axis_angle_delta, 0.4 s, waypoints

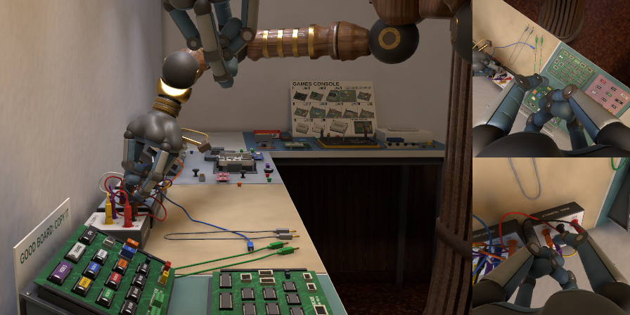R 727 36 100, 36 22 -91, 77 48 42, 0, tips 0 21 148, 20 0 179, 0 -24 105, -19 -1 178. L 543 365 364, -23 -30 -93, -95 26 15, 0, tips 0 -20 148, 20 0 179, 0 25 106, -20 0 179. Base. Camera 581 1175 383, -6 -98 -18, -100 6 0

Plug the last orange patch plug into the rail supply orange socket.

right position: -3.0 0.1 2.2; rotation: 0.35 0.69 0.63 0.1; thumb: 0.0 0.5 -0.5; index: -0.1 0.0 -0.1; middle: 0.0 -0.1 0.8; ring: -0.1 0.0 0.0
left position: 0.0 0.0 0.0; thumb: 0.0 -0.6 -0.5; index: 0.0 0.0 0.0; middle: 0.0 0.1 0.7; ring: 0.0 0.0 -0.1
base: 0.0 0.0 0.0
